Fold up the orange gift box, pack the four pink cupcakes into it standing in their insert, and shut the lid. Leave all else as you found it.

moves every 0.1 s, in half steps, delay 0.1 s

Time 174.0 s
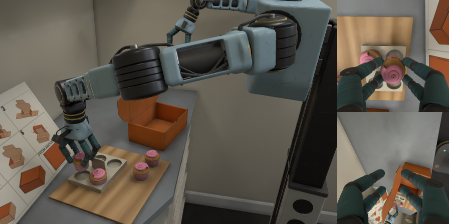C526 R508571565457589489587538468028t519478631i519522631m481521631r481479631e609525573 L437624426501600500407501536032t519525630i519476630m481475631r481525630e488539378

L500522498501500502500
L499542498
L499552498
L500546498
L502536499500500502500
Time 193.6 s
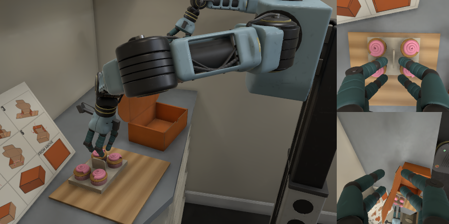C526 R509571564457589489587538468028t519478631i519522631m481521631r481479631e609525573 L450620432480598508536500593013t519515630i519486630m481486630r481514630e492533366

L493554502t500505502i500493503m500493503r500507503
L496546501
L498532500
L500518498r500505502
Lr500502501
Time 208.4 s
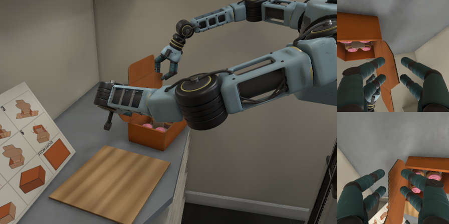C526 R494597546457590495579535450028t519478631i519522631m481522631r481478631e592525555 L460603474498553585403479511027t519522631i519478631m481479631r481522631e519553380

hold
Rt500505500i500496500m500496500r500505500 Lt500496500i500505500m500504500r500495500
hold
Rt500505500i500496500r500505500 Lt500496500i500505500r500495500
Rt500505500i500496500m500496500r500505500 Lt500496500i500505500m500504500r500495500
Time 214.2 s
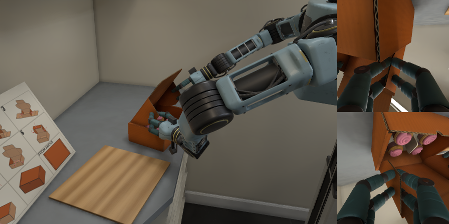C526 R512610525420559491490472405000t519498628i519510631m481510631r481497629e620549561 L489616477437502577423502437000t519504629i519492632m481492631r481504629e522558382

Rt500496500i500503500m500504500r500496500
Rt500487501i500508499m500509499r500488501
Rt500484502i500509499r500485501 L501498502
R500500498500498500500t500484502i500505499m500505500r500485501 Lt500478487i500545455r500463469
Ri500501500m500501500r500492501
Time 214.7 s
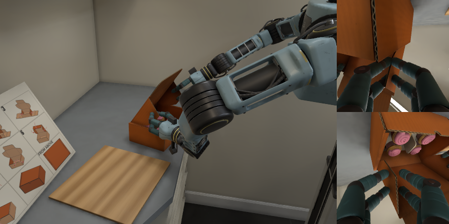C526 R512610524420559490491472405024t519481630i519520631m481520631r481482630e620549561 L489616477437502578422501437000t519504629i519492632m481491631r481503629e522558382

R508490494500500500500t500495501i500503500m500503500r500495501
R520476486499504498500t500499500e516500502
R532460487503500495500e528492505
R542446496513488489500t500501500i500501500e534472511
R538440511522476485500 Li500545454m500544456r500463470
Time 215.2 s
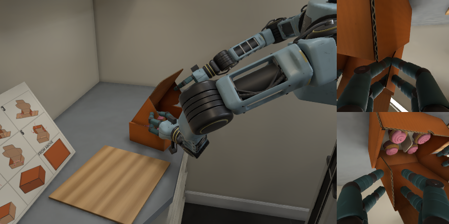C526 R515606523421561491490472404030t519477631i519523631m481522631r481477631e622548562 L489616477437502578422501437000t519504629i519492632m481491631r481503629e521558382

R529434526527468482500
R515432532527466482500
R505432538528464480500
R497432538528464480500
R491434535528464480500
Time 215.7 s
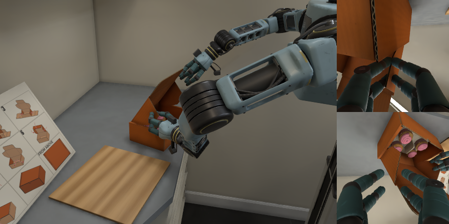C526 R520593529432572487510491401030t519477631i519523631m481523631r481477631e627538564 L489616477437502578422501437000t519504629i519492632m481492631r481504629e521558382

R483436529528464480500t500488500i500512500m500513500r500488500
R472438522528464480500t500476500i500524500m500524500r500476500 Lt500479488i500545453m500544455r500463471
R459440517529464480500t500477500i500523500m500523500r500477500
R445444513529464482500
R437448511529464482500
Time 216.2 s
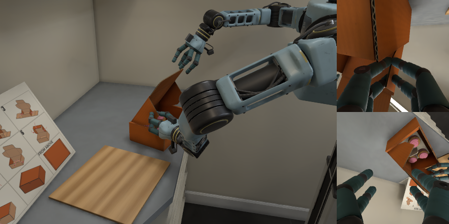C526 R514580535446583487535508407073t519454631i519544631m481544631r481456632e619533565 L489616477437502578422501437000t519504629i519493632m481492631r481504630e521558382

R434456509529466482500m500503500
R437464495529466480500
R439470473529466482500i500501500r500499500
R442476444529466482500e394470447
R440480415529466482500
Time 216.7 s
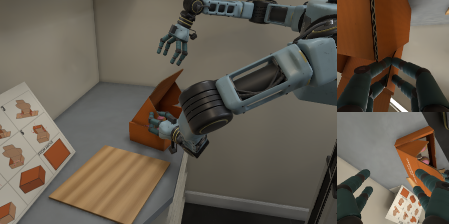C526 R500572533462592494562520424080t519452631i519548631m481548631r481452631e594528557 L489616477437502578422501437000t519504629i519493632m481492631r481504630e521558382

R441484395531466483500
R442486385531466483500 Lt500479488i500545452m500544454r499464471
R448494386529470484500
R454504394524474487500
R460516404519478490500
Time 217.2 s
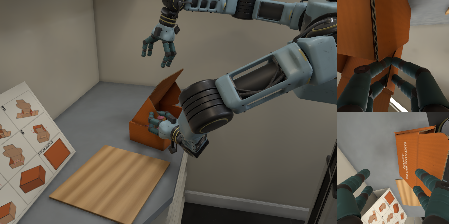C526 R488571511475597506581524446080t519452631i519548631m481548631r481452631e572523538 L489616477437502578422501437000t519504629i519493632m481492631r481504630e522558383

R464530413516480492500
R474534430512486495500
R486524457507492498500
hold
R503502497 Lt500479489i500545451m500544453r499464472
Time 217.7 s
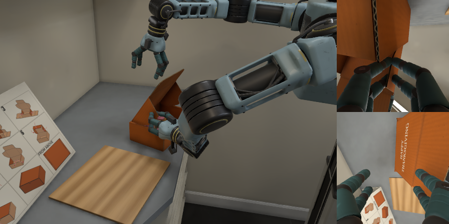C526 R483576498479597511587524456080t519452631i519548631m481548631r481452631e565524525 L489616477437502578422501437000t519504629i519493631m481492631r481504630e522558383

R504500501
Lm500544452r499464472
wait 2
R522508495499504498500
R539516491497508495500
R548526487496510493500
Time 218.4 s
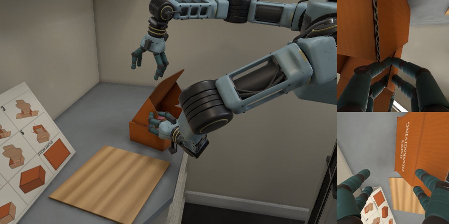C526 R483576498478597511586524456080t519452631i519548631m481548631r481452631e565524525 L489616477437502578422501437000t519505629i519493631m481492631r481504630e522558383

R547534485494508490500
R539542483493504488500
R533548483491502485500m500501500 Lt500479489i500545450r499464473
R526554486492500484500
R521560489492500484500i500503500m500503500
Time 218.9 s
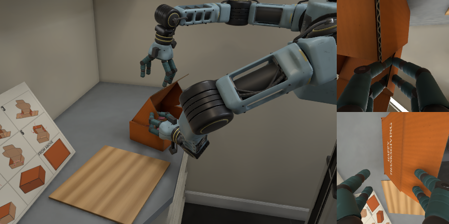C526 R492584494487599507586515450079t519452631i519546631m481546631r481452631e566528528 L489616477437502578422501437000t519505630i519493631m481492631r481504630e522559383

R512564495491500485500m500504500
R504566499491500485500i500504500
R495566505493500488500m500506499
R490562508494500490500t500505500i500496500m500497500r500504500
R493552504494500490500
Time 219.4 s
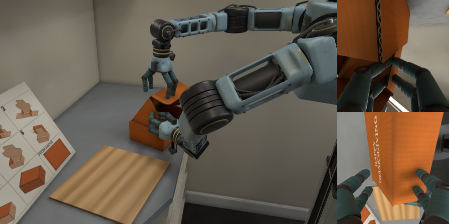C526 R493596494498600501586503450081t519452631i519549631m481548631r481452631e565534525 L489616477437502578422501437000t519505630i519493631m481492631r481504630e522559383

R500538502493500488500t500505500i500500499m500499500r500504500
R502524499t500504500i500502500r500504500
Rt500504500i500493500m500493500r500506500
Rt500505500i500488501m500488501r500508500 Lm500544451r499464473
Rt500506500i500487500m500487500r500508500
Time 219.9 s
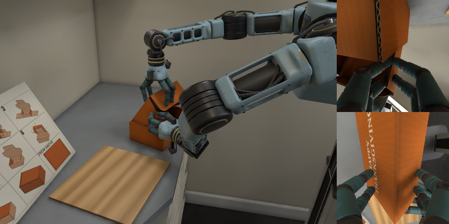C526 R493603494506600497586493450073t519459631i519548631m481547631r481458631e563538518 L489616477437502578422501437000t519505630i519493631m481492631r481504630e522558383

Rt500506500i500488500m500488500r500508500
Rt500505500m500490500
hold
hold
Rr500506499
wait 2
Lt500489495i500530479m500529480r499480489
Lt500501500i500501500m500501500r500501500
Lt500502500i500498500m500498500r500502500
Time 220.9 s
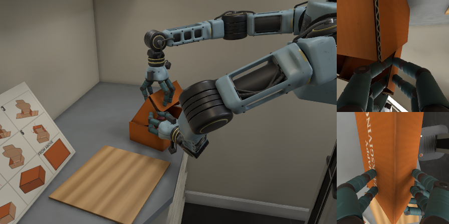C526 R493604494505600497586494450061t519463631i519541631m481541631r481463631e563538518 L489616477437502578422501437000t519505630i519493631m481492631r481505630e522558383

Lt500504500i500496499m500496499r500504500
Lt500510501i500491499m500492499r500510500
Lt500511501i500491499m500491499r500512500
R504500501 Lt500507501i500494500m500490500r500508501
Li500498500m500490501
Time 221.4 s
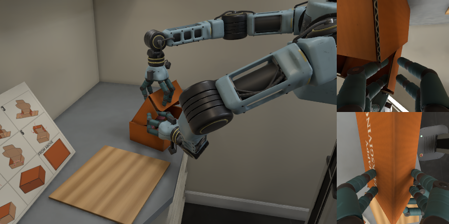C526 R492603494505600497586494450060t519463631i519540631m481539631r481463631e563538518 L489616477437502578422501437017t519517631i519483631m481486630r481516631e522558383

L511498497t500503500i500497500m500487500r500504500
L523502489m500488501
L535504476m500490501r500503500e510516469
R504500499500500500500 L542504463t500501500e512518458
L547502444
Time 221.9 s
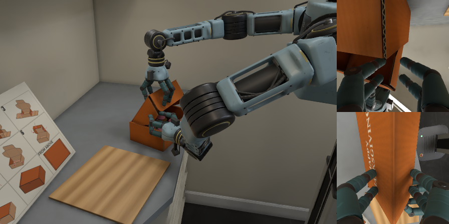C526 R492604494505600497586494450058t519464631i519538631m481538631r481463631e563538518 L493617475437502578422501437024t519520631i519480631m481473631r481520631e522559381

Ri500497500m500495499 L547500425m500505500
R509506498504500507500 L539494415t500513500i500487500m500494500r500513500
R519518490512500517500 L525484414t500525500i500475500m500482500r500525500e515484421
R528530486518500529500 L514474417t500525500i500474500m500478500r500526500e521482415
R533538483520500536500 L505468421e523476415
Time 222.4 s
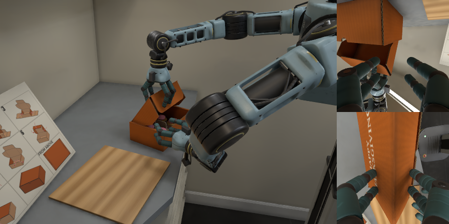C526 R494605494499600502586502450057t519464631i519537631m481537631r481464631e564538521 L500615459437502578422501437058t519538631i519464632m481463631r481536632e525559367

R533540481522500536500e523500543 L503466422
R531542483522500536500 L500466424m500497500e529468423
R526540486521500534500 L501472436e530474435
R522536487517498531500 Le523488458
R517532490514498526500 L502492484
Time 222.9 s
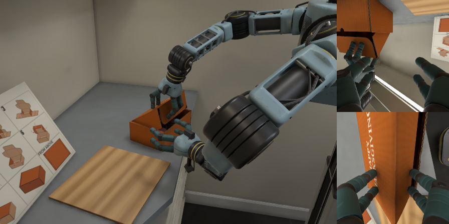C526 R499613491473595518582533453056t519464631i519537631m481536631r481464631e568539530 L501609443437502578422501437081t519548631i519451631m481451631r481549631e531553349

R514532493513500524500 L501498496
R512526495510500519500
hold
R504508499503500505500
hold
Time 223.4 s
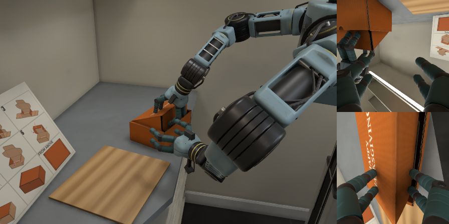C526 R500618490459588524576548456057t519464631i519537631m481536631r481464631e569541530 L501609442437502578422501437081t519548631i519451631m481451631r481549631e532552347

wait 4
L501498502
hold
hold
hold
R502500500501500502500t500502500i500499500m500498500r500502500
R504502499501498504500t500499500i500501500m500501500r500499500
R506504499503498505500t500498500i500502500m500502500r500498500
